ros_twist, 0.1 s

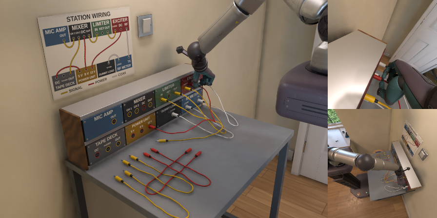R 646 -269 127, 26 2 -97, -2 -100 -3, 1, tips 18 35 107, 19 58 107, 6 44 71, -10 40 63, -21 40 55. Base. Camera -75 785 594, 61 -68 -41, -76 -65 -3

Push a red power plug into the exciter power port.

twist: {linear: {x: 0.000, y: 0.000, z: 0.000}, angular: {x: 0.00, y: 0.00, z: 0.00}}
gripper: {position: 0.008}
thumb: {thumb_x: 0.000, thumb_y: 0.000, thumb_z: 0.000}
index: {index_x: 0.000, index_y: 0.000, index_z: 0.000}
middle: {middle_x: 0.000, middle_y: 0.000, middle_z: 0.000}
ring: {ring_x: 0.000, ring_y: 0.000, ring_z: 0.000}
little: {little_x: -0.002, little_y: -0.004, little_z: 0.015}
cmd_vel: {linear: {x: 0.000, y: 0.000}, angular: {z: 0.00}}
